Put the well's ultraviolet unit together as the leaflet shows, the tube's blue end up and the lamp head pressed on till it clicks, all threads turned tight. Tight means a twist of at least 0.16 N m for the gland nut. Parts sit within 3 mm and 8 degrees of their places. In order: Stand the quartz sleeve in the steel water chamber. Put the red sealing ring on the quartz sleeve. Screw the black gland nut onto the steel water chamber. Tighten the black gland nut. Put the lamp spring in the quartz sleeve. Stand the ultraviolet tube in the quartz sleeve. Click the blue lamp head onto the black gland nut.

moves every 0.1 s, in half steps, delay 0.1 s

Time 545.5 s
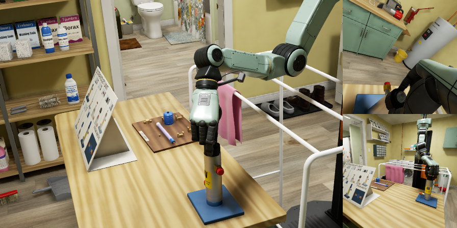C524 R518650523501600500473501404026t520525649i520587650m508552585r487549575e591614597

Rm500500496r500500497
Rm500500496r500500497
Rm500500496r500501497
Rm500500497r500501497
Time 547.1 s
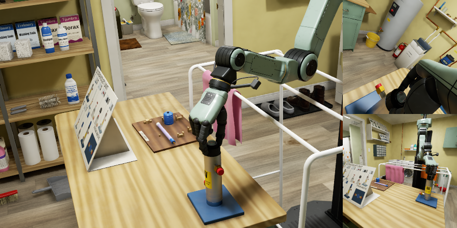C524 R518650523500600500428500431026t519525648i520586650m508554576r486552567e601619597

R502496501500526500500
R502496501499524502500
R502496501499526502500
R500496500500526500500
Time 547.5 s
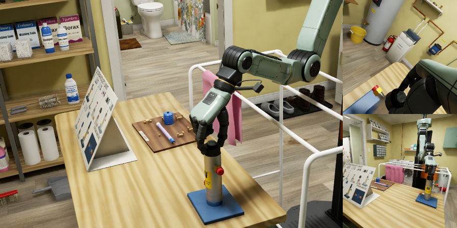C524 R518650523500600500415500447026t520525648i520586650m508554576r486552567e603620596

R500496500502524501500
R500496500502526501500
R500496500500526500500
R502496501500524500500
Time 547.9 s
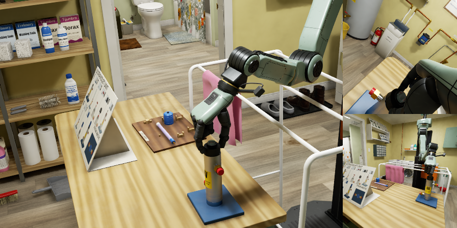C524 R518650523500600500406500467026t520525648i520586650m508554576r486552567e604620593

R502496501500526500500
R500496500502526501500
R500496500502526501500
R500496500500526500500
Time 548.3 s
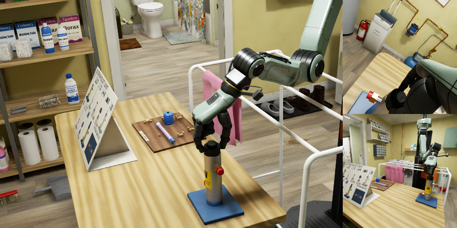C524 R518650523500600500401500487026t519525648i520586650m508554576r486552567e604618590

R502496501500526500500
R502496501500526500500
R500496500500526500500
R500496500502526501500
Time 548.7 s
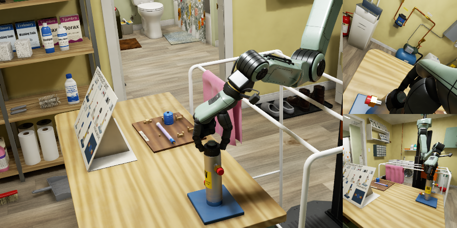C524 R518650523500600500400500504025t518525648i520586650m508554576r486552567e604617588

R501496503502524501500t507522495
R501496503500520500500
R501496503500514500500
R501496503500510500500
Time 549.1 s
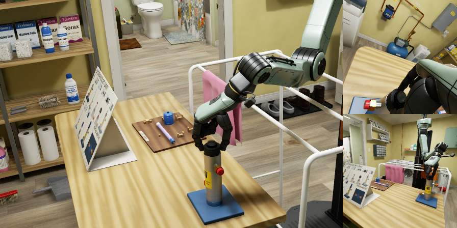C524 R518650523500600500402500520025t517525648i520586650m508554576r486552567e603615584

R502496501500510500500
R500496500500510500500t509522495
R500496500500510500500
R502496501500510500500
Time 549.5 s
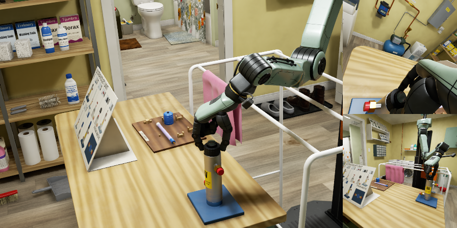C524 R518650523500600500403500526025t517525648i520586650m508554576r486552567e603614583

R500496500500510500500
R500496500501510498500
R500496500501510498500
R500500500499498502500
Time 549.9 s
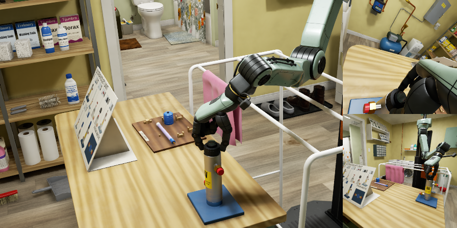C524 R518650523500600500405500532025t518525648i520586650m508554576r486552567e602613581

R502500501499494502500
hold
hold
hold
